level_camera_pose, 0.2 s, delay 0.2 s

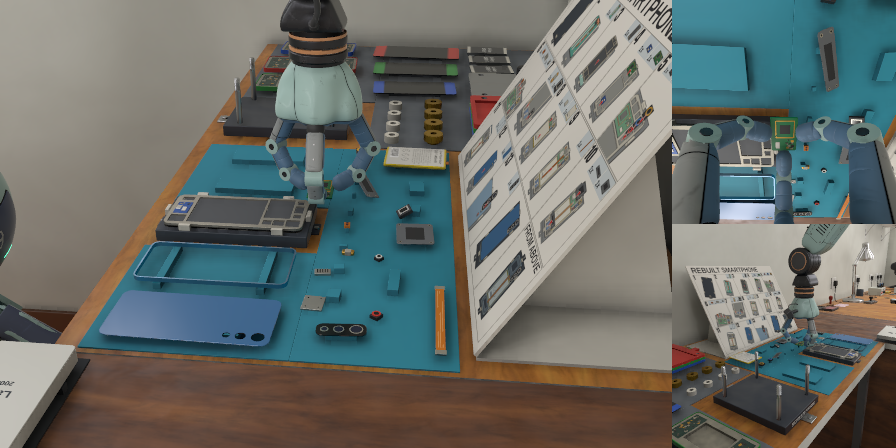R -19 370 761, 0 100 -3, 82 -2 -57, 29, tips 0 -23 132, 19 11 132, -19 11 132. Base. Camera 399, 0 47 88, 100 0 0
R495593440500600497582498443029t500500500i500500500m500500500 B500500500

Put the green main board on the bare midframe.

R484594435499600496581498441025t500502499i498497498m500499500
